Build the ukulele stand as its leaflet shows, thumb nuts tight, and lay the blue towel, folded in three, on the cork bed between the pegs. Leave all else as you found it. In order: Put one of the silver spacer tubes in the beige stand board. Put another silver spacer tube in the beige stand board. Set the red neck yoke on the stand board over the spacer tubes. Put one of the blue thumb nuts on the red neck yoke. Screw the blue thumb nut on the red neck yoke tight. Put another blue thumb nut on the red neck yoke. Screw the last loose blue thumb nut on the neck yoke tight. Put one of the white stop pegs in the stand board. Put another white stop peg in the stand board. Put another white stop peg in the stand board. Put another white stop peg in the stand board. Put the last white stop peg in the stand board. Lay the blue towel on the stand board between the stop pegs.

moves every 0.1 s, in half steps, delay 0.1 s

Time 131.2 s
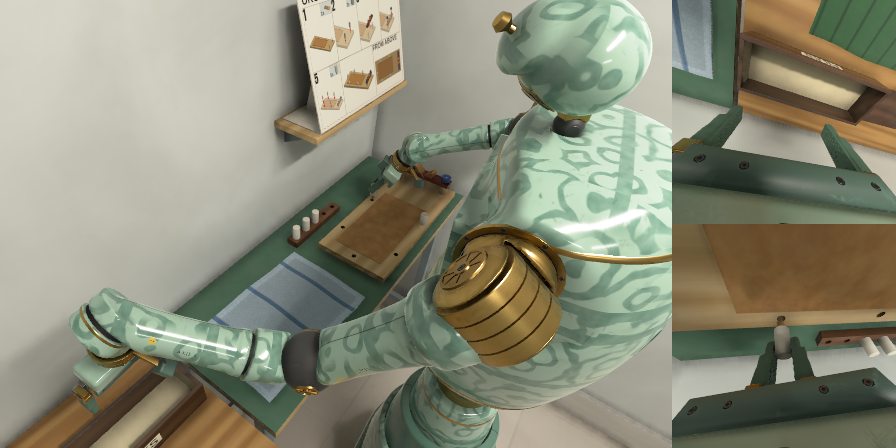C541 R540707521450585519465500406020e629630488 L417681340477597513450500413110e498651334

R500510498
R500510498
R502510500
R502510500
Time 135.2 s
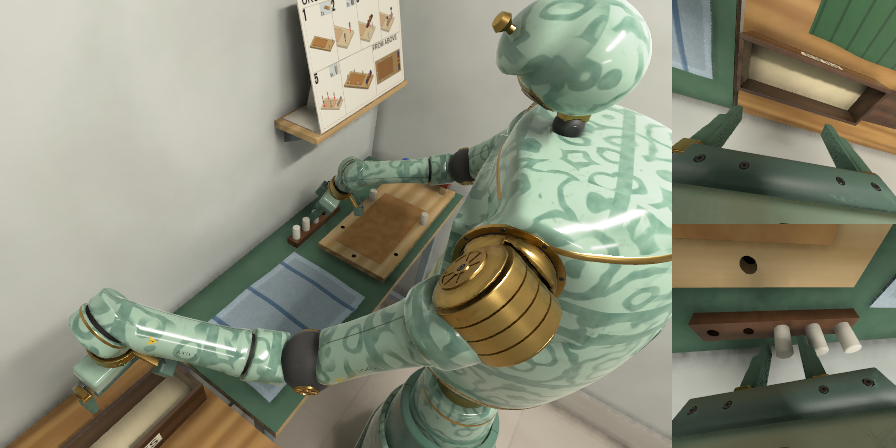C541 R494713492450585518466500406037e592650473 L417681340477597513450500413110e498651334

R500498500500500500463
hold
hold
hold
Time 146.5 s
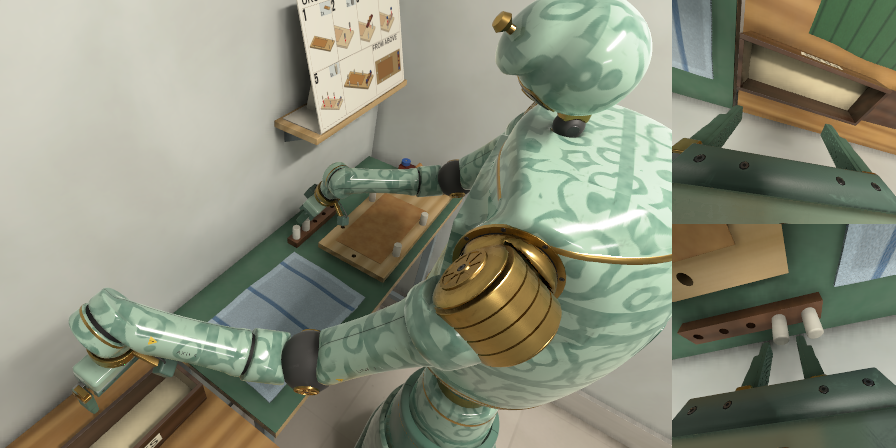C541 R488707483457585530443500418034e584654464 L417681340477597513450500413110e498651334

R502518500
hold
hold
R500500500500500500466
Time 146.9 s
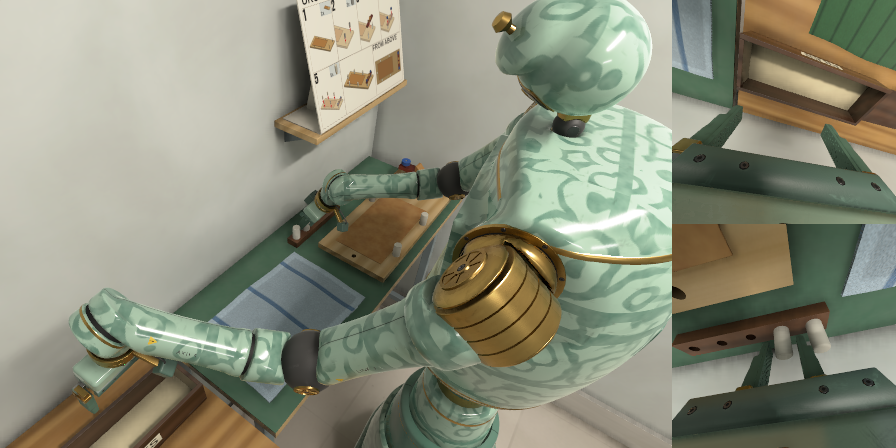C541 R488713483457585530443500418034e584655464 L417681340477597513450500413110e498651334

hold
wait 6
R502498500
hold
R500498500
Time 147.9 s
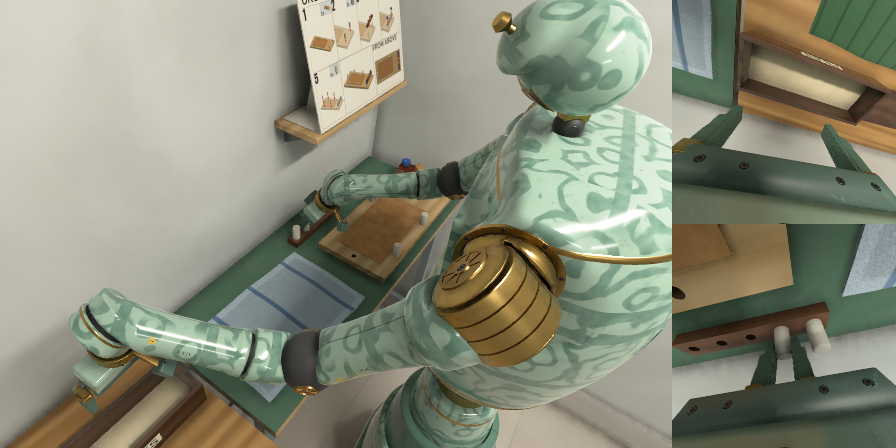C541 R488713483457585530443500418020e584655464 L417681340477597513450500413110e498651334

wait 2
R504480500
R508462501
R524458504
R545462507500500502500
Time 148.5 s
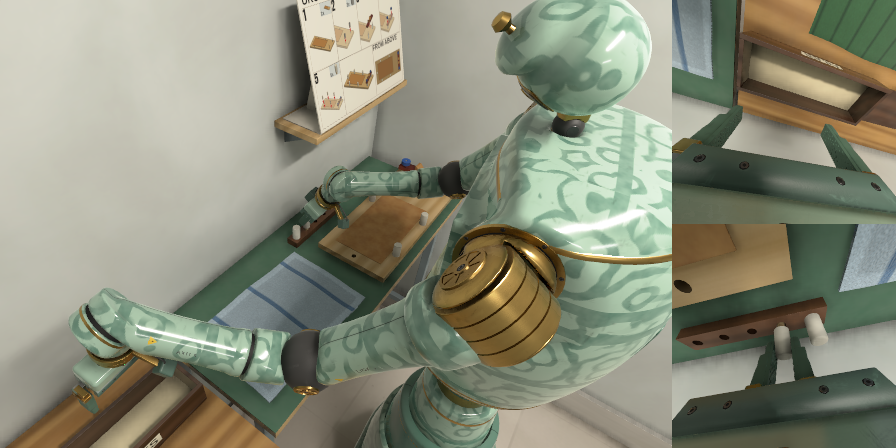C541 R489709483457585530443500418020e585654464 L417681340477597513450500413110e498651334

R567470511
R582478512
R581494510e581490526
R575510508e573486523
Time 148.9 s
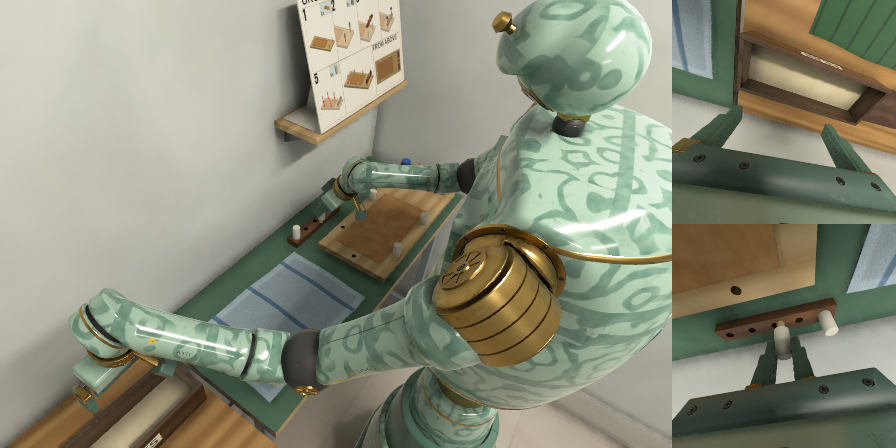C541 R502702485456584530443499418020e599654469 L417681340477597513450500413110e498651334

R561518510
R549520509500500498500
R529512505
R510504501
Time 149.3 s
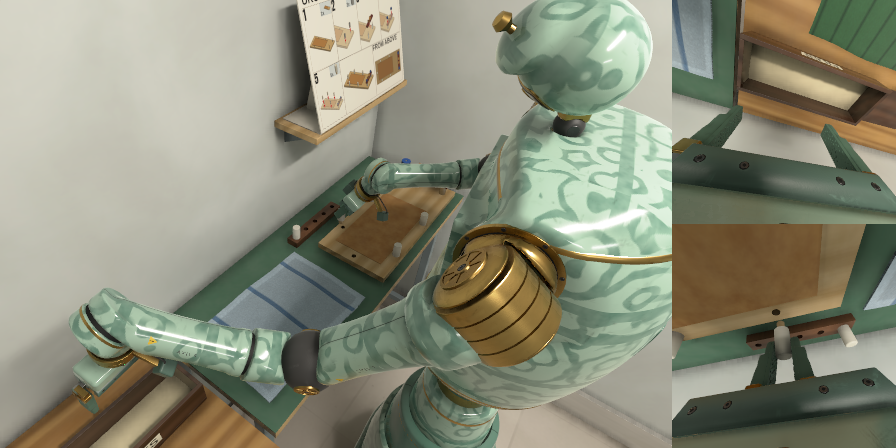C541 R515705487456585530443500418020e612652473 L417681340477597513450500413110e498651334

hold
hold
R500502500
R498506498498500498500
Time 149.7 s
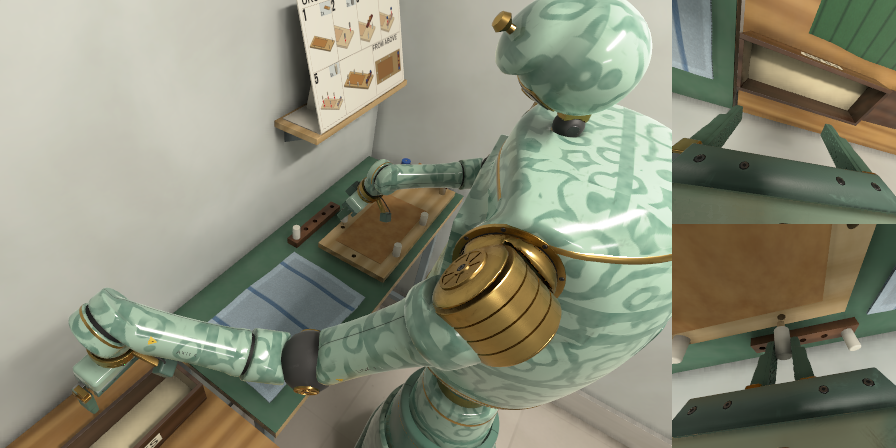C541 R517706487457585530443500418020e613652473 L417681340477597513450500413110e498651334

R498510496
R498510496
R500510498
R500510498
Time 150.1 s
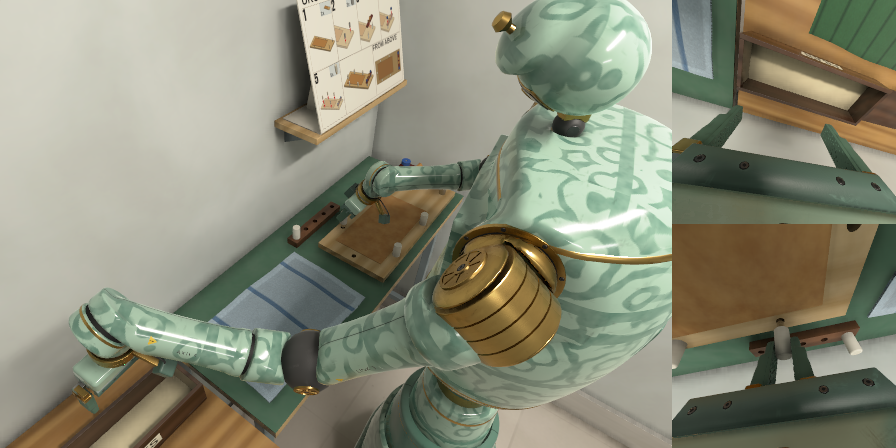C541 R516708487457586529443500418020e612652472 L417681340477597513450500413110e499651334

R502510498
R502510500
R500510500
R500512500
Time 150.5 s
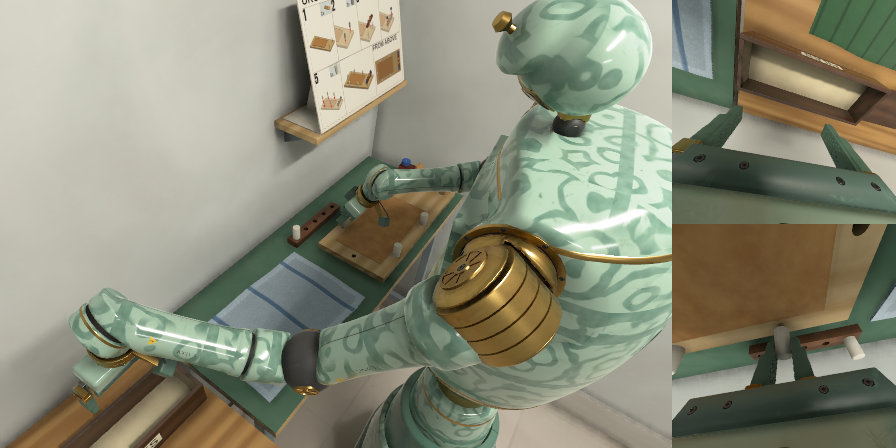C541 R516710486457586529443499418020e612653471 L417681340477597513450500413110e498651334

R500512500
R502510498
hold
R502502500500500500514
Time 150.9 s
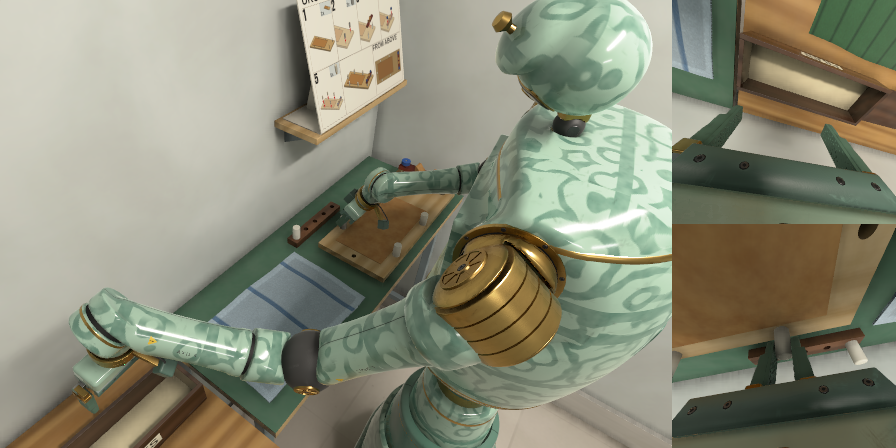C541 R516713486457585530443500418020e611653471 L417681340477597513450500413110e498651334

hold
hold
hold
hold
R500498500
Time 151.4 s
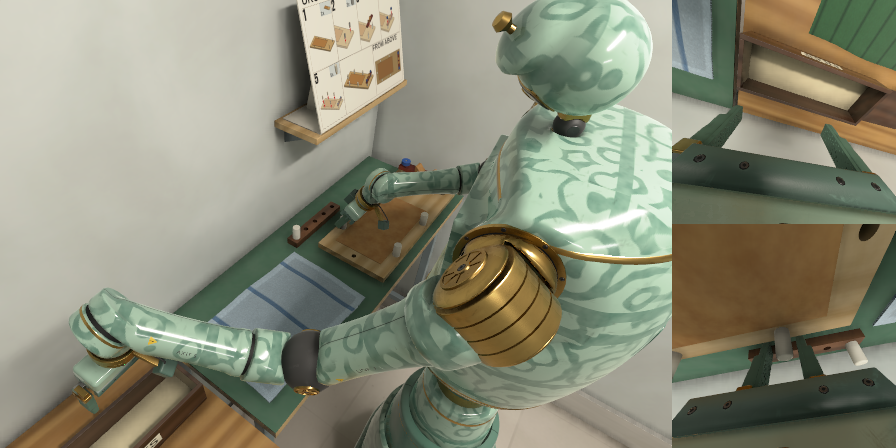C541 R516713486457585529443500418034e611654471 L417681340477597513450500413110e498651334

hold
hold
hold
R498474500
R494452501
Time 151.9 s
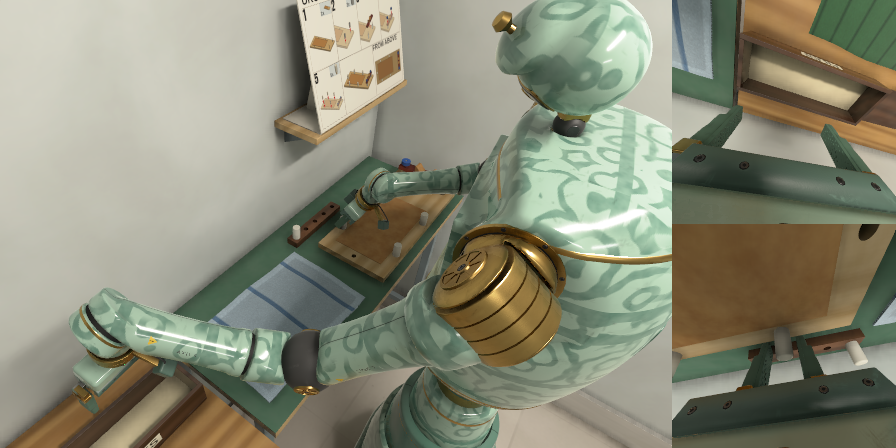C541 R516712486457586529443500418034e611654471 L417681340477597513450500413110e498651334

R484446498
R469454493500500502503
R446464487
R430474483
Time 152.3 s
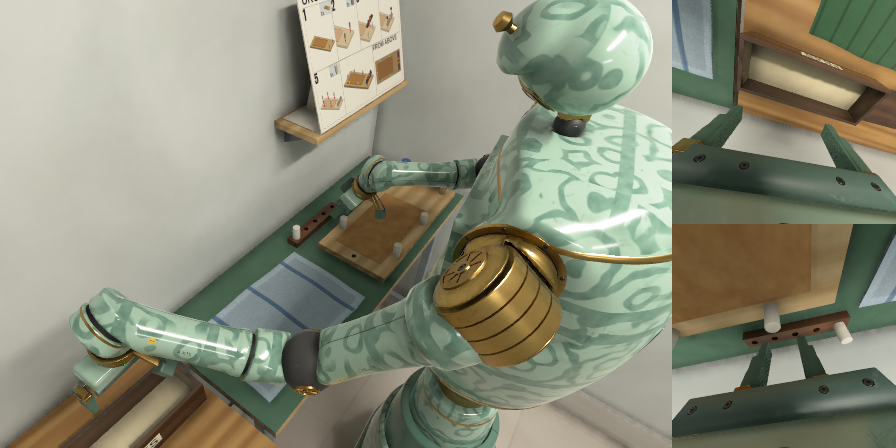C541 R511702486456585529443499418037e609653472 L417681340477597513450500413110e499651334

R417484476
R411492471
R414504465
R426514463
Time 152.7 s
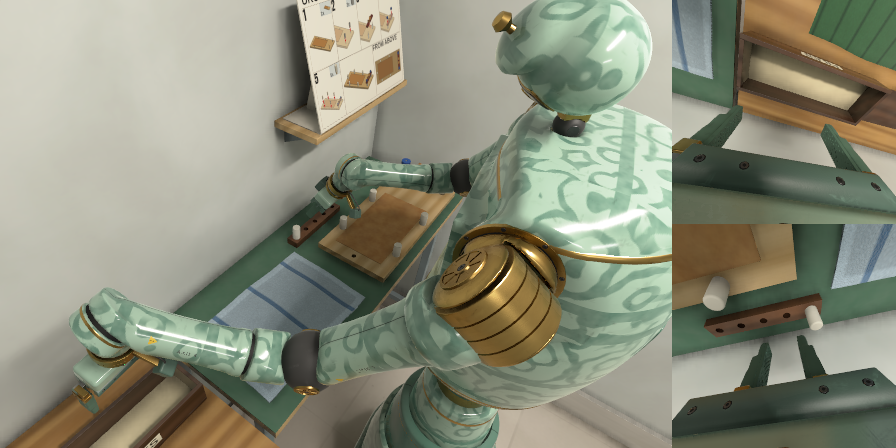C541 R495699481457585529443499418037e592654467 L417681340477597513450500413110e499651334

R444518468
R461518474
R480512486
hold
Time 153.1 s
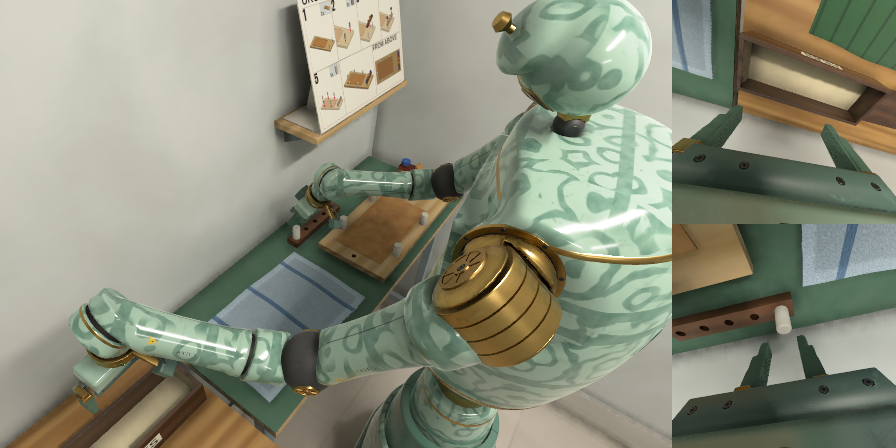C541 R482703474457585529443499418037e579654461 L417681340477597513450500413110e499651334

R502500500
hold
hold
hold
R502520500
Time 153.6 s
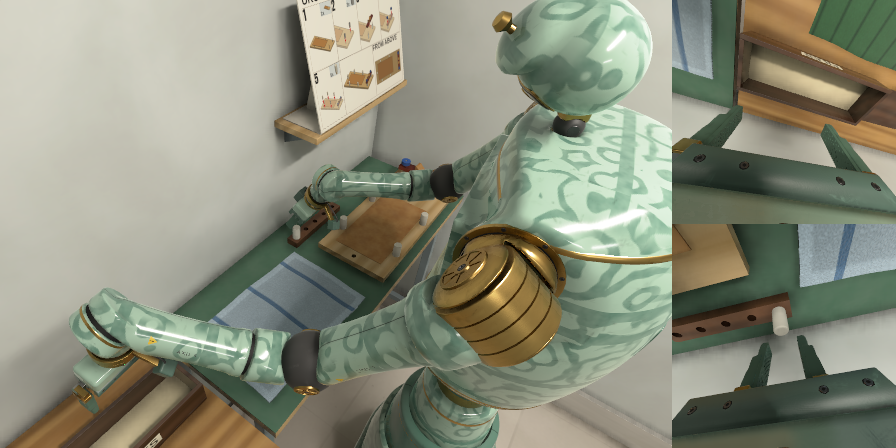C541 R482703474456585529443499418037e578654460 L417681340477597513450500413110e499651334

R502540500e498500498
R502544500e496500496
R502534500e496500496
R502520498e498502496
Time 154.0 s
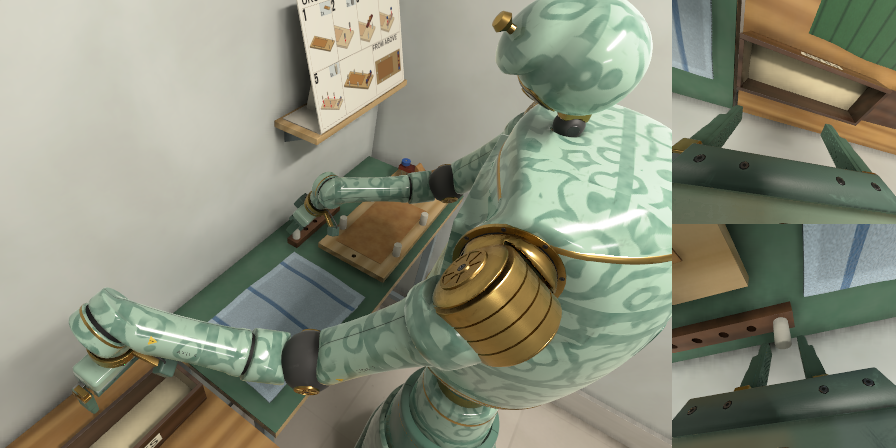C541 R482710474457585529443499418037e578654459 L417681340477597513450500413110e498650334

Re498502498
hold
R500498500500500500463
hold
